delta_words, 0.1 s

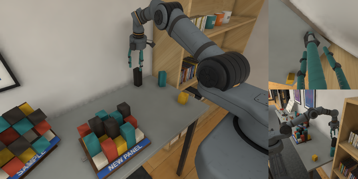R -3 404 850, -8 99 15, -51 -17 84, 71. Base. Camera 557, -3 57 82, 100 5 0

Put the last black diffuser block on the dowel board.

R down 15 tipaway 0 B500500500
